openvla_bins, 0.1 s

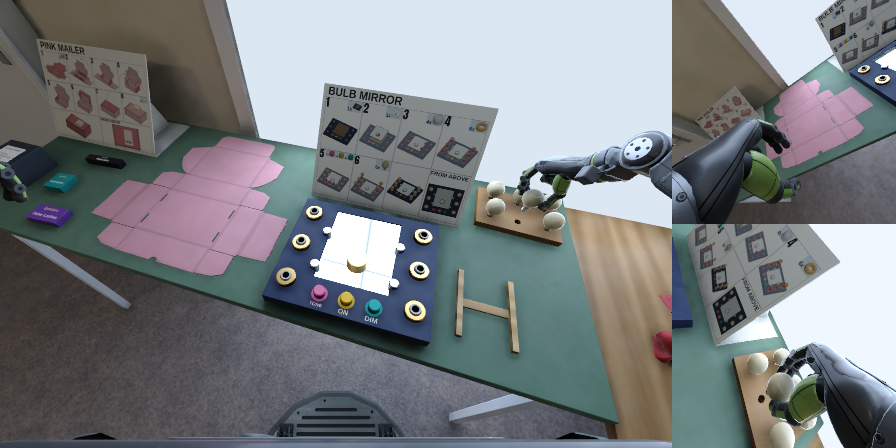R 475 -65 680, 0 62 78, -37 -73 58, 38, tips 15 21 124, 23 73 126, 6 74 125, -9 41 57, -21 41 52. L -483 -20 399, 1 61 79, -19 78 -60, 45, tips 15 -16 125, 24 -77 125, 6 -77 125, -10 -40 66, -22 -39 59. Base. Head 0 52. Camera 611, 0 -62 -78

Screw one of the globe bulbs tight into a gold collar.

110 130 122 128 121 118 61 128 128 128 128 128 128 128 128 128 128 128 128 128 128 128 128 128 128 128 128 128 119 128 128 128 128 128 128 128 128 128 128 128 128 128 128 128 128 128 128 128 128
